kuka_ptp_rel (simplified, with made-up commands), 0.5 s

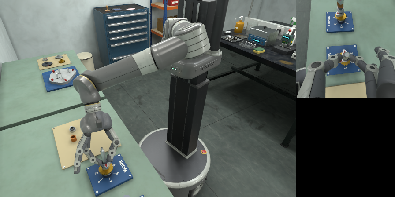R joints -54 76 -69 102 82 100 -64, 661 209 949, 21 53 -82, 94 -34 2, 17, tips 0 -22 176, 30 94 176, 0 18 178, -30 95 176. Torso joints 861. Base. Camera 848 678 1551, -54 -62 -58, -75 66 -1

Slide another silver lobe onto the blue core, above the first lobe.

PTP_REL {A1 0.02, A2 0.01, A3 0.06, A4 -0.04, A5 0.05, A6 -0.07, A7 0.03}
GRIP(36.0)
SET_thumb({thumb_x 0.0, thumb_y -14.3, thumb_z 1.2})
SET_index({index_x 0.0, index_y 13.6, index_z -6.8})
SET_middle({middle_x 0.0, middle_y 16.4, middle_z 1.4})
SET_ring({ring_x 0.0, ring_y 14.2, ring_z -7.1})
